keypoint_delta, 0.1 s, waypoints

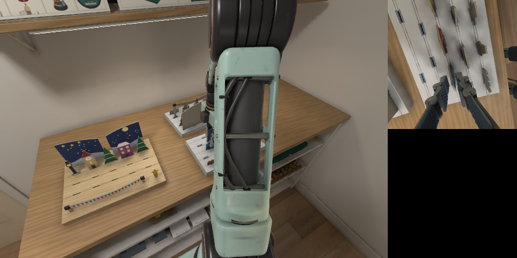R 75 552 526, 0 100 0, 46 0 -89, 18. Base. Head -27 43. Camera 636, 0 68 73, 100 0 0

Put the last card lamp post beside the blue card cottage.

R500460501500501498500501498 B500500500 E501500
